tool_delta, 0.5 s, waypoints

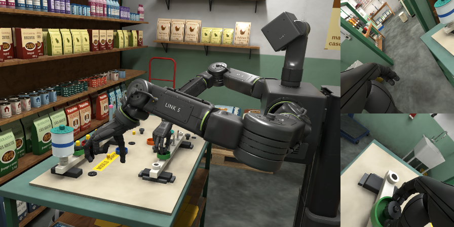R -4 494 1166, 1 100 2, -52 2 -85, 35, tips 12 16 104, 20 63 105, 5 63 105, -8 33 55, -18 33 50. L -149 333 711, 0 100 0, 100 0 -4, 69, tips 13 2 105, 20 -80 105, 5 -80 105, -8 -33 55, -18 -33 50. Base. Camera 598, 1 28 96, 100 -5 0

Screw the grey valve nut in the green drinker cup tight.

R503500499497499393500t500499499i500499500m500500500r500500500l500500500 L500500500500500500499t500499500i500500500m500500500r500499499l500500500
